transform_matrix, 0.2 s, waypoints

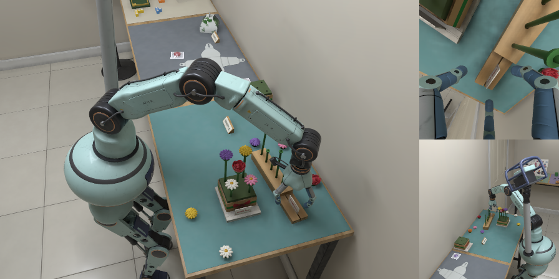R 579 -205 936, 0 0 -100, 93 37 0, 88, tips 0 -52 146, 45 26 147, -45 26 147. Base. Camera 316 -913 1944, -1 69 -72, 100 1 -1
matrix: -0.374 0.928 -0.002 0.579 0.928 0.374 0.005 -0.205 0.005 0.000 -1.000 0.936; gripper: 0.088; thumb: 0.000 -0.052 0.146; index: 0.045 0.026 0.147; middle: -0.045 0.026 0.147
base: 0.000 0.000 0.000

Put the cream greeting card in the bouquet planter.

matrix: -0.368 0.930 0.000 0.570 0.930 0.368 0.001 -0.218 0.001 0.000 -1.000 0.934; gripper: 0.089; thumb: 0.000 -0.053 0.147; index: 0.045 0.027 0.147
base: 0.001 0.000 0.000
